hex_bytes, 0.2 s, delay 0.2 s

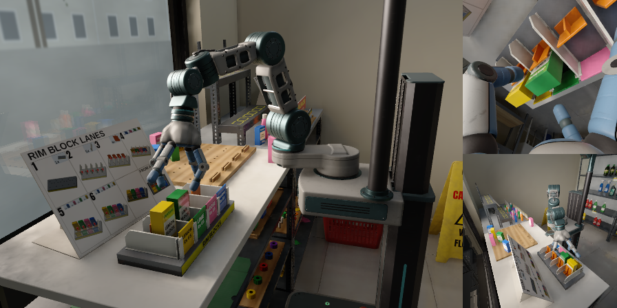R -153 359 868, -11 94 -32, 94 -1 -35, 71, tips 0 -45 157, 124 0 138, 0 45 157, -124 0 138. Base. Camera 1395, -1 31 95, 100 4 0

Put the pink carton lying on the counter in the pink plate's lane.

9CC83F6A483B80A8FC8CD800800800800800800800800800800800800800800800
